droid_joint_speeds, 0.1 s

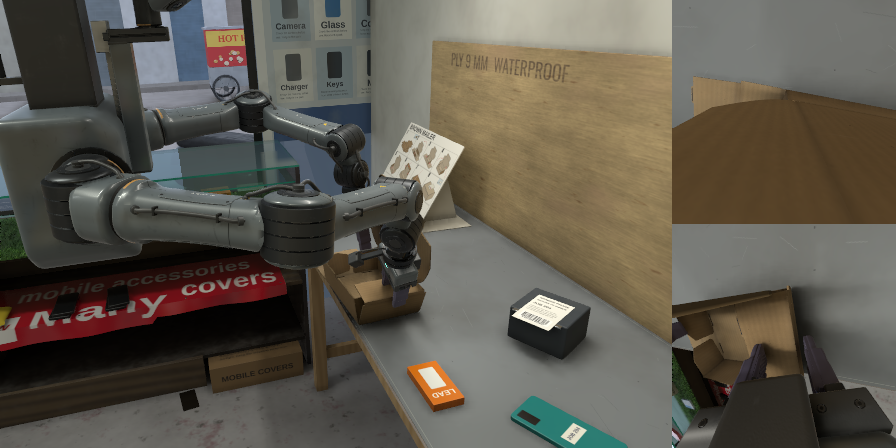R joints 89 39 -99 85 -56 13 138, 587 -136 80, 11 45 -89, 6 -89 -44, 48. L joints 96 17 -106 74 -72 1 151, 607 109 77, 17 1 -99, 6 -100 0, 0. Torso joints 390. Base. Camera 207 -1049 637, 25 89 -37, 96 -28 -3

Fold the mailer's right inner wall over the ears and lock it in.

[0.01, -0.11, -0.02, 0.43, 0.09, -0.95, 0.37, 0.48, 0.00, 0.00, 0.00, 0.00, 0.00, 0.00, 0.00, 1.00, 0.000, 0.000, 0.000, 0.00]
